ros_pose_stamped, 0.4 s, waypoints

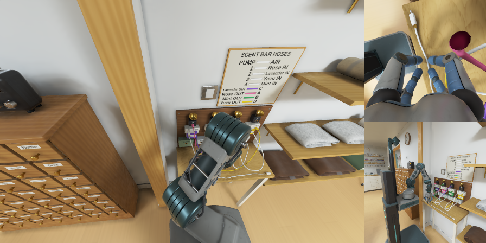R 360 -21 42, 12 24 -96, 50 -85 -15, 27, tips 0 -23 158, 23 0 158, 0 23 158, -23 0 158. Base. Camera 24 155 811, 75 -8 -66, -11 -99 0
pose: {position: {x: 0.3599, y: -0.0212, z: 0.0421}, orientation: {x: -0.958, y: -0.254, z: -0.087, w: 0.101}}
gripper: {position: 0.0267}
thumb: {thumb_x: 0.0000, thumb_y: -0.0229, thumb_z: 0.1576}
index: {index_x: 0.0228, index_y: 0.0000, index_z: 0.1577}
middle: {middle_x: 0.0000, middle_y: 0.0229, middle_z: 0.1575}
ring: {ring_x: -0.0233, ring_y: 0.0000, ring_z: 0.1576}
base: {forward: 0.0000, left: 0.0000, turn_left: 0.000}

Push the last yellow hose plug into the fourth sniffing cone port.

pose: {position: {x: 0.4007, y: -0.0474, z: 0.0321}, orientation: {x: -0.958, y: -0.258, z: -0.089, w: 0.086}}
gripper: {position: 0.0269}
index: {index_x: 0.0236, index_y: 0.0000, index_z: 0.1577}
middle: {middle_x: 0.0000, middle_y: 0.0231, middle_z: 0.1577}
ring: {ring_x: -0.0240, ring_y: 0.0000, ring_z: 0.1577}
base: {forward: -0.0001, left: 0.0000, turn_left: 0.000}
